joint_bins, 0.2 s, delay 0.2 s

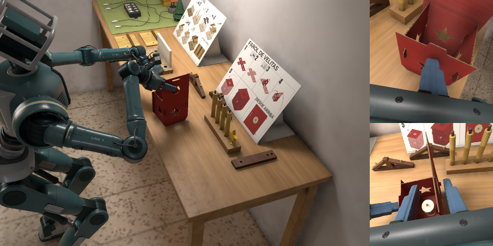R joints 71 29 -51 115 -146 96 54, 555 -105 206, 82 9 -57, 11 -99 0, 40. L joints 66 30 -57 90 -92 57 -23, 562 4 107, 27 -77 -57, -94 -34 2, 0. Torso joints 266. Base. Camera 96 -1240 1025, 33 70 -64, 91 -40 3

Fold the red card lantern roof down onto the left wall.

130 121 124 125 125 129 131 93 128 128 127 128 129 127 128 0 128 128 128 128
